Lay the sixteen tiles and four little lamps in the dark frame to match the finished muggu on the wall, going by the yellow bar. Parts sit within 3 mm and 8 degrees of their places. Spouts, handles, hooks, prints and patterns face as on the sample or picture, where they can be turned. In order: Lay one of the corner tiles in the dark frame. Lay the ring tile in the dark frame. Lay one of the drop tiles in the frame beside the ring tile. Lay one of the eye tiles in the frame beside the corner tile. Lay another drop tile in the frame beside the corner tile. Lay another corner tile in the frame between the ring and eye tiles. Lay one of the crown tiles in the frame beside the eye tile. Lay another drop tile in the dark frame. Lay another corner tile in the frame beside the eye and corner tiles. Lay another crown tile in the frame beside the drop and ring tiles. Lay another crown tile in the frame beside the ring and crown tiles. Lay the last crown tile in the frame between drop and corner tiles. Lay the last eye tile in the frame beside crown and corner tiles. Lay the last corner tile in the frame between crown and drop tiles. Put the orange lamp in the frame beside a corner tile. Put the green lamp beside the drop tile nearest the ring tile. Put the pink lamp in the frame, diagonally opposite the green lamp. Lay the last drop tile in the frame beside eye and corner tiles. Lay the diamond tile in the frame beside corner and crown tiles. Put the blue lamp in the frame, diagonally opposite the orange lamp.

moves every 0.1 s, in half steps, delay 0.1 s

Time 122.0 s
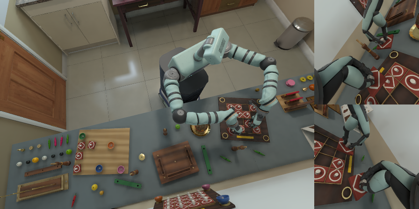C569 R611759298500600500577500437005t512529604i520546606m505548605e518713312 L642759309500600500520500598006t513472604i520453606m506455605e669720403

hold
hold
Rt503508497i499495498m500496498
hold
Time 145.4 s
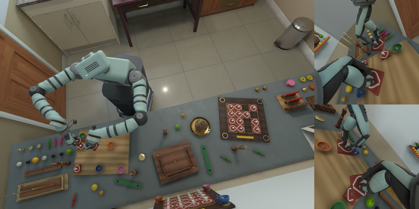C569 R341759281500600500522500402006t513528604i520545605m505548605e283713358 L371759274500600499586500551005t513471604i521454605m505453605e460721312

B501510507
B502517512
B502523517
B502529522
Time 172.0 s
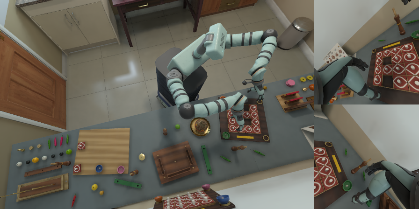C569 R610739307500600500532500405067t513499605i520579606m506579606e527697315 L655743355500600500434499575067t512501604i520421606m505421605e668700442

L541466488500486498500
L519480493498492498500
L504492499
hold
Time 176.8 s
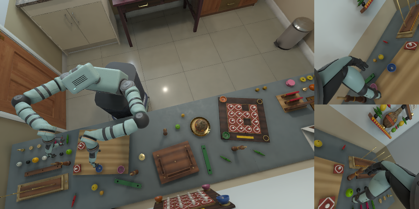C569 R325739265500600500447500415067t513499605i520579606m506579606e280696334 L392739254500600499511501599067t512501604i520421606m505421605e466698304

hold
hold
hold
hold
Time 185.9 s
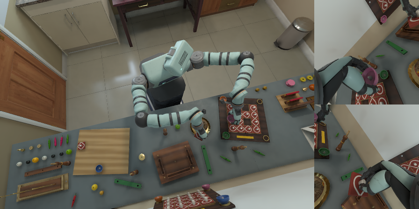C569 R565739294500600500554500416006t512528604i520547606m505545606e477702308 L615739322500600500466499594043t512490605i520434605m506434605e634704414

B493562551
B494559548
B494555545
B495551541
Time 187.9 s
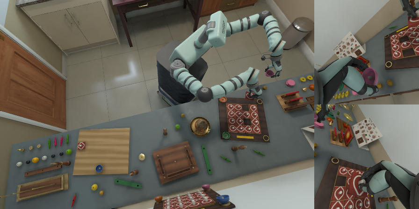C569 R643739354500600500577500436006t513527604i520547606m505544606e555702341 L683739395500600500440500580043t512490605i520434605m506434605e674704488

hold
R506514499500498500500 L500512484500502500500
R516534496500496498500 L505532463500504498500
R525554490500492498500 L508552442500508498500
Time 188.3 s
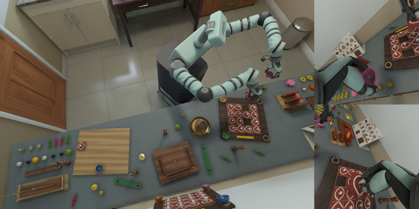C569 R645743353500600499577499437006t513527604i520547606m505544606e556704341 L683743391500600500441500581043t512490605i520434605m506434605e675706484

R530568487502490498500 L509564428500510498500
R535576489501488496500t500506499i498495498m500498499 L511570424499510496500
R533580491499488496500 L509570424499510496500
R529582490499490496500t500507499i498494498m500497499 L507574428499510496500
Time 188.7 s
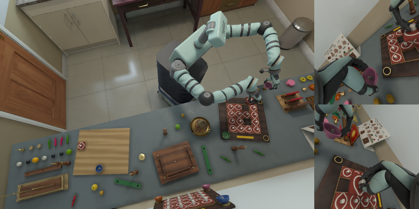C569 R653760350502600500583499444006t513527604i520546605m505544605e561717340 L686758374501600501447500585043t512490605i520434605m506434605e676714469

R525582492499490496500t501508498 L508580434499510496500
R518580495499488496500 L506584448497510496500
R510574497499490496500 L505586463497510496500
R502558500 L501572482e494542473
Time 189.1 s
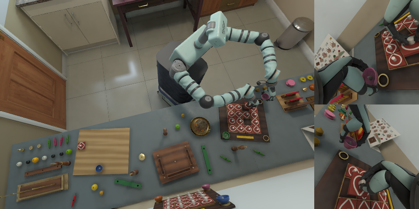C569 R658778349504600500587497450005t513527605i520547606m505544606e563729340 L688777362503600501454500589043t512490605i520434605m506434605e674726457

R498538502500498500500t500506498i499496498m500498499 L497550496
R496516503 L496524503
hold
hold
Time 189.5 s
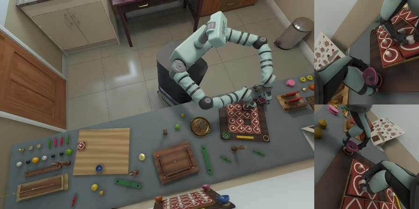C569 R658784349503600500587497451006t512527604i519547605m505544606e563732340 L688785362504600501455501589043t512490605i520434605m506434605e674729456

hold
R498498500
hold
hold
hold
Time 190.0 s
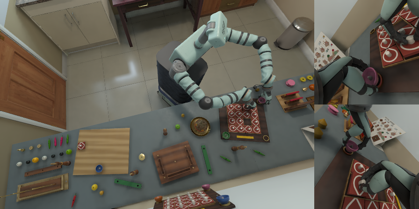C569 R658784349503600500587497451006t512527604i519547605m505544606e563733340 L688785362504600500455501589043t512490605i520434605m506434605e674729456

R497496505496500501500 L498498500502502500500
R497498505492502501500 L498504500
R499502504 L496508501
R499504504496500501500 L496510501
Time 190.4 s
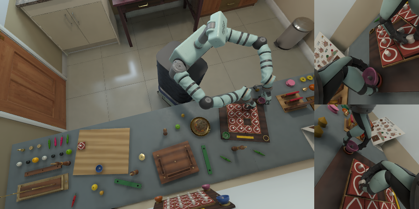C569 R658784349503600497587496450006t512527604i519547605m505544606e564732341 L688786361504600501455500590043t512490605i520434605m506434605e674730456

R496506503 L498506500
R496510501 L498500502
L498498502
R498502502
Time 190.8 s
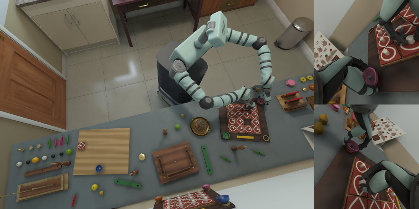C569 R658787349503600496587496451006t512528604i519547605m505544606e564734341 L688787361504600501455500590043t512490605i520434605m506434605e674731456

hold
R498498502
Rt501507498i499495498
Rt501508498m500497498
hold
hold
L498496502
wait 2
R498500502t501504499i500497499m500498499 L498498502t501495500i500502500m500503500
R496502503t500501500i500500501m500499500 Lt500501500i500501500m500501500
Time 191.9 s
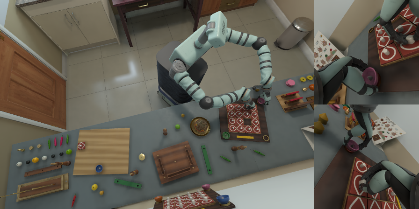C569 R658787349503600496587496451005t512528604i520547605m506544605e564734341 L688788361504600501455500590043t513490605i520434605m506434605e674731456

Rt500499500i500501500m500501500 L498498502i500499500m500499500
R498498502t500498500i499501500m500502500 Lt500502500i500498500m500498500
R498480502t500497500i499502499m500503500e505488503 Lt500502500i500497500m500497500
R498456500500502500500t500496500i500503499m500503500e502474502 L498494502t500503500i500497500m500497500
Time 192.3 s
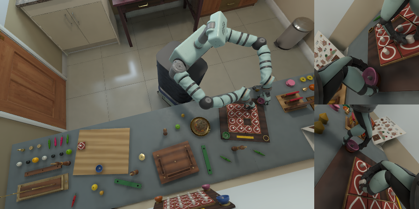C569 R658786349502600496587496451010t512526604i519549606m506547606e564733341 L688788361504600501455500590047t513492605i520432605m506432606e674731456

R491428497500510500500t500491500i500510500m500513500e500460500 L498474502t500508500i500491500m500491500
R485410494502518500500i501510500m500513499e498450500 L496452503t500508500i500490500m500490500
R478402487504524499500t501495500 L493428505500496500500
R471404482504524501500t501499500m500504500 L489410510500492502500
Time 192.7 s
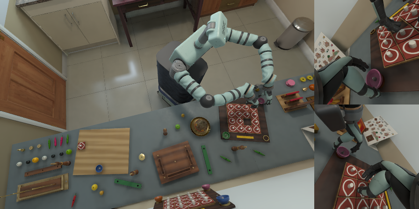C569 R655768347502600497580496440028t512518604i520559605m506559605e563721340 L688779362504600501454501589065t513500605i520422606m506422606e674726457

R465406479502524502500 L485406518498490502500
R462408475502524502500 L479406523498490502500
R462414475502524502500 L476404528500492502500
R464420477502522502500 L474406532500492502500
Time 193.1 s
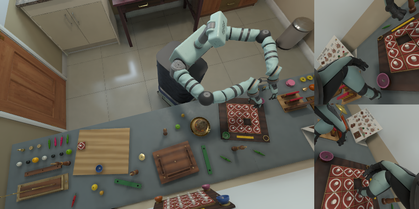C569 R647749342501600499568498427029t513518604i520560605m506560605e558709340 L684758367502600500448501585067t512501605i520421605m506421606e674716462

R473438484502518502500 L474412532500490502500e493450519
R480456489500512502500 L474420530500490502500e490452518
R489476494 L479436523500494502500
L486454516500496502500
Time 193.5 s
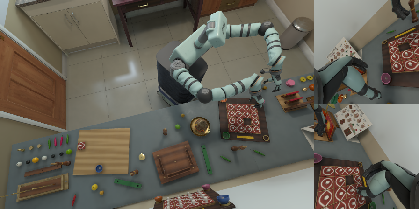C569 R643739339500600500561500421029t513518604i520560605m506560605e555703341 L679741373501600500443501582067t512501605i520421605m506421606e673705467

R498500500 L493478507
hold
L498496500
hold
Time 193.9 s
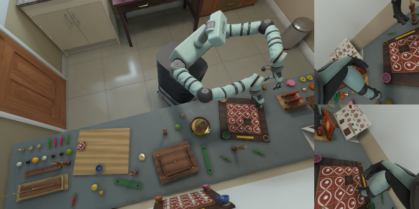C569 R643739339500600500561500421029t513518604i520560605m506560605e556703341 L679739374500600500442500581067t512501605i520421605m506421606e672704467

hold
hold
B500498499
B500494494
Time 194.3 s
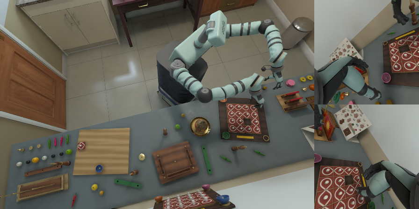C569 R643739339500600500561500421029t513518604i520560605m506560605e555703341 L679739374500600500442500582067t512501605i520421605m506421606e672704467

B500487488
B500480482
B500473476
B499467470
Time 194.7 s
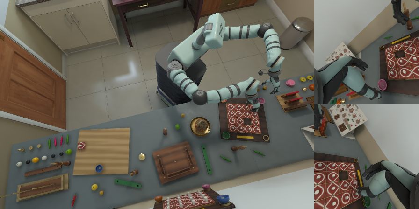C569 R630739328500600500556500417029t513518604i520560605m506560605e542703334 L668739361500600500446500584067t512501605i520421605m506421606e666704454

B499461465
B499456460
B498450455
B497445450
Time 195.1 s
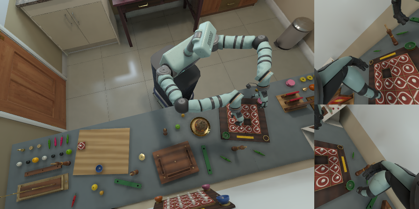C569 R599739305500600500546500411029t513518604i520560605m506560605e512703322 L640739333500600500457500590067t512501605i520421605m506421606e649704426

B497441446
B497438443
B497434441
B497432439
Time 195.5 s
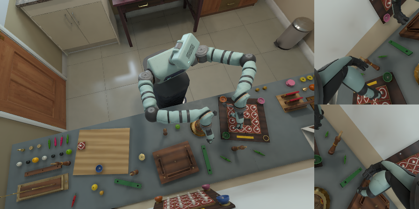C569 R549739280500600500530500405029t513518604i520560605m506560605e466703311 L594739300500600500473500596067t512501605i520421605m506421606e619704390

B497431437
B496429435
B496429435
B496429435
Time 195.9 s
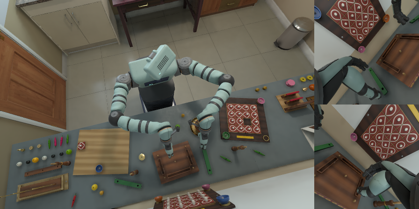C569 R488739262500600500511500401029t513518604i520560605m506560605e413703309 L536739273500600500493500600067t512501605i520421605m506421606e579704356

B496430436
B496431438
B497433440
B497436442
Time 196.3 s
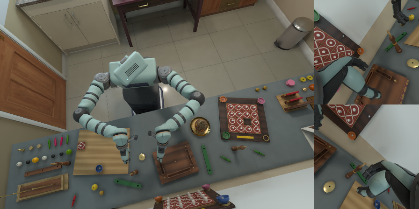C569 R425739256500600500491500400029t513518604i520560605m506560605e362703317 L475739258500600500512500599067t512501605i520421605m506421606e533704331

B497440445
B497444449
B498449453
B499454458
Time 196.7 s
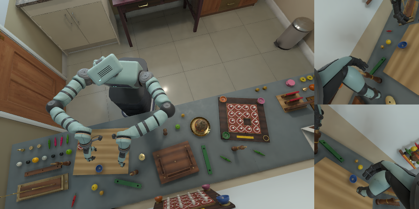C569 R374739261500600500476500403029t513518604i520560605m506560605e321703331 L423739255501600500528500596067t512501605i520421605m506421606e493704318

B499459463
B499465468
B499471474
B500477480
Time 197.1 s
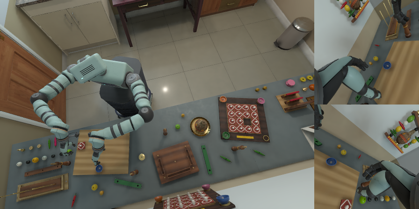C569 R342739268500600500466500406029t513518604i520560605m506560605e297703343 L390739257501600500537500593067t512501605i520421605m506421606e466704313

B500484486
B500492492
hold
hold
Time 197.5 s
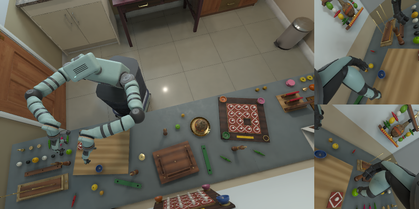C569 R333739271500600500463500407029t513518604i520560605m506560605e290703347 L381739258501600500540500592067t512501605i520421605m506421606e459704312

hold
hold
hold
hold
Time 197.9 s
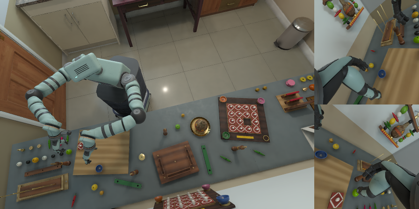C569 R334739271500600500463500407029t513518604i520560605m506560605e290703347 L382739258500600500540500592067t512501605i520421605m506421606e459704312

hold
hold
R499514504500504500500 L497514494500498500500
R497532507500510500500 L493534483500496500500
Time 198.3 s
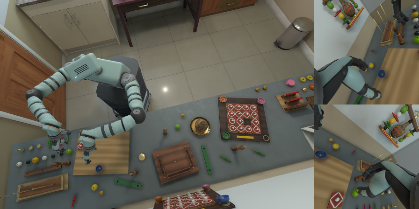C569 R334741271500600500462500407029t513518604i520560605m506560605e290704347 L382740257500600500539500592067t512501605i520421605m506421606e458705311

R495552509500516500500 L490554471500496500500
R494568511500520500500 L489570465500494500500
R494578513500522500500 L488578461498492500500
R494580513500524500500 L488578459498492500500
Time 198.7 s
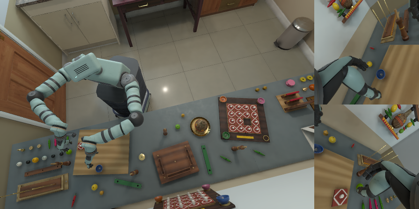C569 R333755273500600500449500414029t513518604i520560605m506560605e290708345 L379756249500600500535499594067t512501605i520421605m506421606e453713308

R494582513500524500500 L488578459498492500500
R496580513500522500500 L488578461498492500500
R496574511500522500500 L488576463498492500500
R496566511500520500500 L489568465498494500500
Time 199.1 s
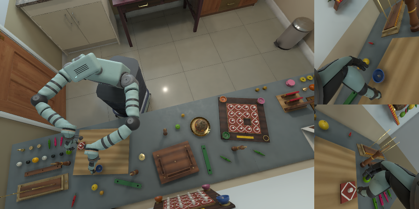C569 R332774275500600500435500424029t513518604i520560605m506560605e292715342 L377773240500600500529499596067t512501605i520421605m506421606e446723304

R496550511500514500500 L490552473498496500500
R497534509500510500500 L493536483498496500500
R499516506 L497516494
hold
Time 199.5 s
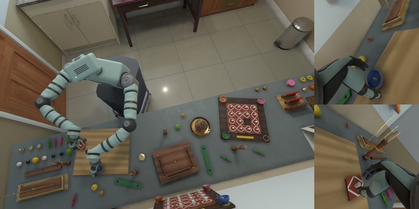C569 R331783276500600500429500430029t513518604i520560605m506560605e293719341 L375783235501600500527500596067t512501605i520421605m506421606e441729304

hold
hold
hold
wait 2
R500508502t500505500i500496500m500495500 L498508502t500496500i500505500m500504500
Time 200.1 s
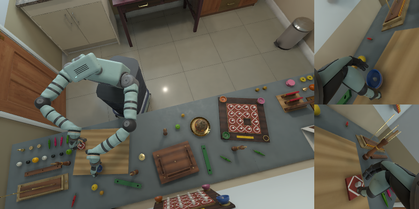C569 R331783276500600500429500430029t513518604i520560605m506560605e293719341 L375783235500600500527500596067t512501605i520421605m506421606e441729304

R500522502 L498520500e484512498
R498524502t500505500i500496500m500495500 L498522500t500496500m500505500
R498518502t500504500i500496500m500495500 L498516502t500496500i500504500m500505500
R500508502t500504500i500496500m500495500 L501508504t500496500i500505500m500505500
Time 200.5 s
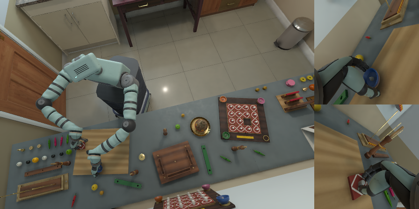C569 R331788276500600500429500430018t513524604i520555605m506554605e293722340 L375787235500600500527500596058t513496605i520426605m506426606e439731304

Ri500496500m500495500 Lt500496500m500505500
Rt500504500i500496500m500494500 Lt500496500i500505500m500505500
Rt500504500i500496500m500494500 Lt500496500i500505500m500505500
Rt500504500i500496500m500494500 Lt500496500i500505500m500506500
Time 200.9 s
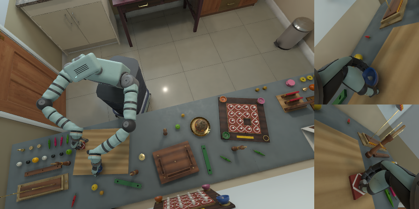C569 R331788276500600500429500430009t513527605i520550605m506548606e293723340 L375788235500600500527500596047t513492605i520432605m506432606e439731304

R498492502t500499500i500495500m500500499 Lt500496500i500505500m500506500
R498472502i500495500 Lt500500499i500501500m500501500
R500448502t500502499i500499500m499497499 L501492504t500495500i500501500m500501499
R505424503500488500500t500508498i499499499m499495499 L501472504t501491499i500503499m500503498
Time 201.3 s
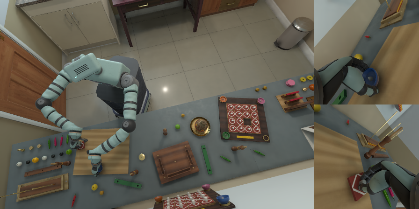C569 R331783276500600500429500430008t513526605i521547606m506547605e293720341 L375788235500600500527500596045t513492604i520434606m506434606e440731304

R511410506500476500500t501510498m499494499 L503448506
R522408511500470500500t500508498m500496498 L506424515t500491499i499505499m500505499
R530418512500468500500i499498499 L514412528
R530438512500472498500i499496498 L530424550
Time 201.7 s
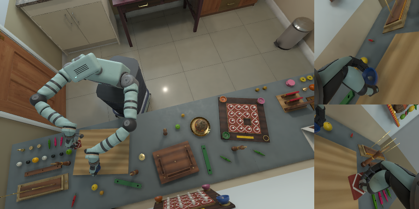C569 R335764277500600500446500416006t513529604i520548605m505546605e290711344 L376773238500600499527501596043t513490604i520434605m506435605e444723304

R524456509500480498500i499496499 L545446572502500502500e571458518
R513476506500490500500 L551464583e576462523
R505490503 L549476584
L540486567
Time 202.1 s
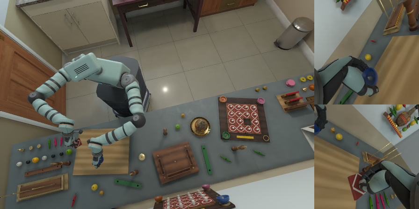C569 R339759278500600500454500411006t513528604i520548605m505546605e289709345 L387765254499600499527501596043t513491604i520435605m506435605e461715309

Rt500507498m500496498 L527488546
L514492526
hold
hold
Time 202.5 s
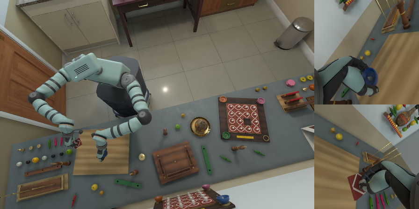C569 R339759278500600500454500411006t513528604i520548605m506546605e290709345 L391764260499600500527500596043t513491604i520435605m506435605e467713312

Rt500508498
Rm499495498
hold
hold
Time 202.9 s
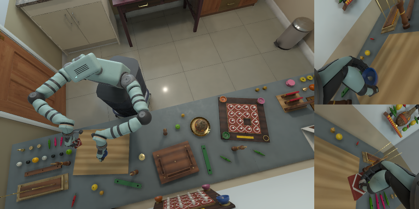C569 R339759278500600500454500411006t513528605i520548605m505545605e290709345 L391764260499600500527500596043t513491604i520435605m506435605e466713312

L496496503
hold
hold
hold
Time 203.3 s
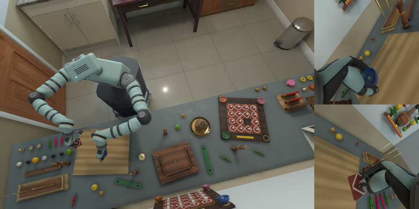C569 R339759278500600500453500411005t513528605i520548605m505545605e290709345 L390764260500600500527500596043t513491604i520435605m506435605e466713312

B500501501
B500506503
B500512506
L506498501 B499518509
B499524512
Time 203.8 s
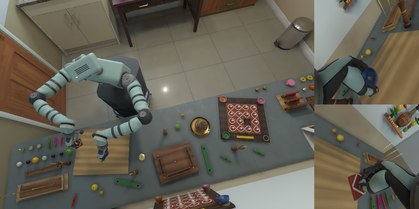C569 R343759277501600500455500411005t513528605i520548605m505545605e296709342 L395764260500600500525500597043t513491604i520435605m506435605e473713312

B499530516
B498536519
B498541521
B498546524
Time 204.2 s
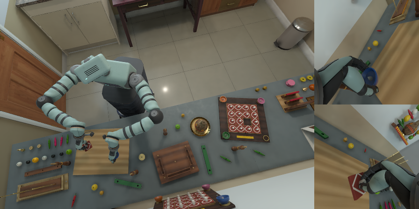C569 R365759272500600500459500409005t513528605i520548605m505545605e315709334 L418764257500600500520500598043t513491604i520435605m506435605e494713314

B497550527
Rt499508498 B496555529
B497559530
B497562532
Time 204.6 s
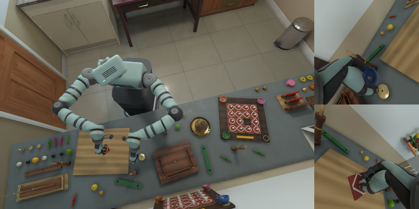C569 R401759266500600500467500406006t513528605i520548605m505545605e347709324 L455764256500600500512500599043t513491604i520435605m506435605e527713319

B496565534
B495567535
B495569536
B495571537
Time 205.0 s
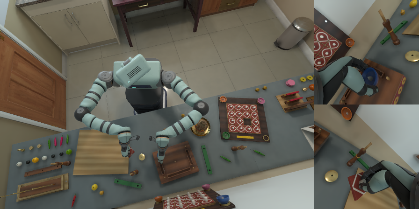C569 R447759263500600500477500403005t513528605i520548605m505545605e388709315 L501764259499600500502500600043t513491604i520435605m506435605e567713330

B496572538
B496572538
B495571537
B495571537
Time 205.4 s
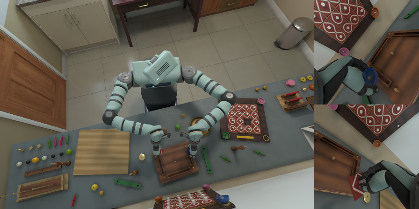C569 R497759265500600500489500401005t513528605i520548605m505545605e432709310 L551764267499600500490500600043t513491604i520435605m506435605e608713345

B496570537
B496568536
B496565534
B496562532
